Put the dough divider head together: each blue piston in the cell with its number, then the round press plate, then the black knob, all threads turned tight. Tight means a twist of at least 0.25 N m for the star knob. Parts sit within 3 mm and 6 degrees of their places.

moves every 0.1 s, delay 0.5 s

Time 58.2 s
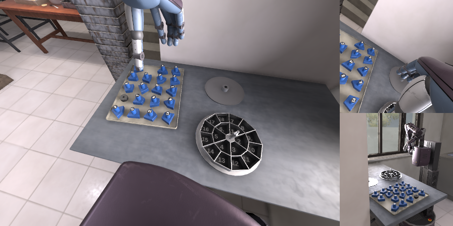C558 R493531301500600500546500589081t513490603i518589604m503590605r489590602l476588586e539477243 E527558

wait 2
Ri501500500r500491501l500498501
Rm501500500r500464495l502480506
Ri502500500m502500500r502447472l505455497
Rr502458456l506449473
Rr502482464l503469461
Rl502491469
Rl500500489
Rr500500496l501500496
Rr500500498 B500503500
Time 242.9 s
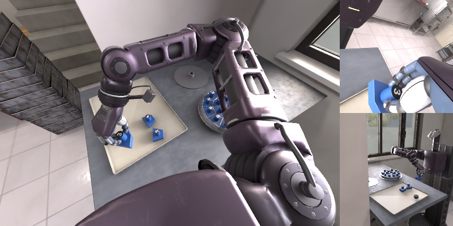C558 R470577279499600501441500419018t513522604i520553605m505553606r492535550l482534545e548535322 E480557

R562500523500518499500
R562500523500517499500
R562500523500516499500
R562501524500515499500
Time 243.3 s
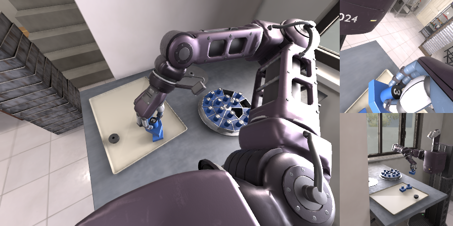C558 R495575289500600500419500441018t513522605i520553605m505553606r492535550l482534545e581538309 E480557

R562500524500513499500
R555500521500511498500
R541500515500508498500
R530501512500505498500
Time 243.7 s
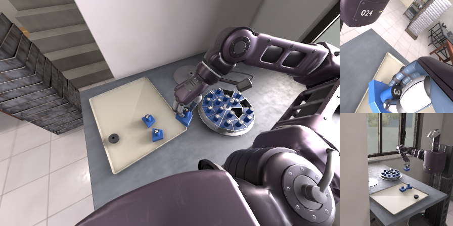C558 R520575298499600500407499463018t513522605i520553605m505553606r492535550l482534545e603545286 E480557

R526501511500504499500
R525500510500504499500e503481483
R535501514500505500500e502476482
R548503519500506499500e501471481
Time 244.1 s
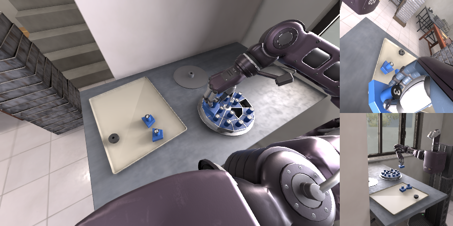C558 R543575307499600500402499479018t513522605i520553605m505553606r492535550l482534545e611549269 E480557

R557509522500505499500e498472488
R558517522500504499500e496475498
R548532519e496485506
R537546514t499507498i500497499
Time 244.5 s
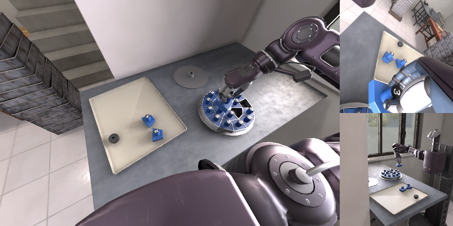C558 R557576312500600500401500486018t513522605i520553605m505553606r492535550l482534545e612543262 E480557

R521551508
R509548503
R501536500
R499523499
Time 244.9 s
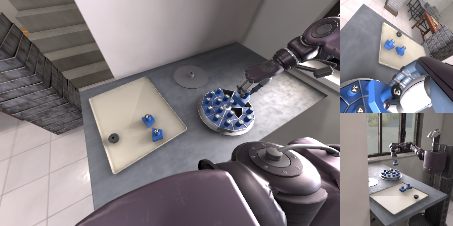C558 R577580320500600499400500492018t513522605i520553605m505553606r492535550l482534545e611533261 E480557

R498511499
hold
hold
hold
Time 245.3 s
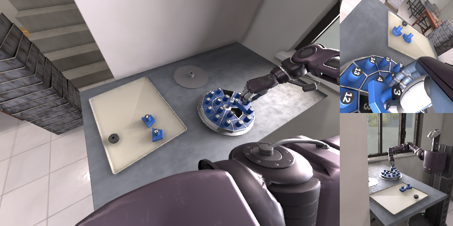C558 R585601322500600499400500492018t512522604i520553605m505553606r492535550l482534545e611537265 E480557

hold
hold
hold
R498499501
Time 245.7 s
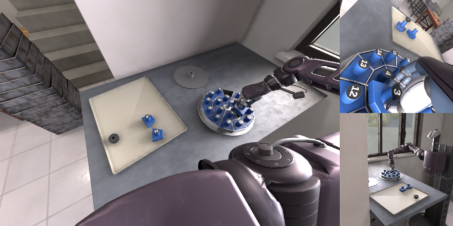C558 R584604322500600500400500492018t512522604i520553605m505553606r492535550l482534545e611538265 E480557

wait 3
R499502499502501501500
R499505499503502501500t501507499
R499507499503502501500
R499508500
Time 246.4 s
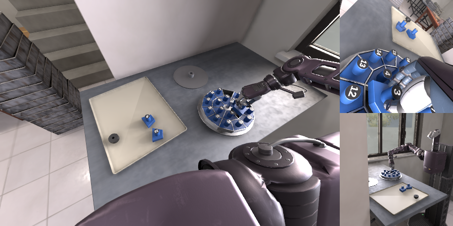C558 R584603323500600500400500492018t512522604i520553605m505553606r492535550l482534545e611538266 E480557

R499510500
R499513500
R499513500
R499512500
R499508500
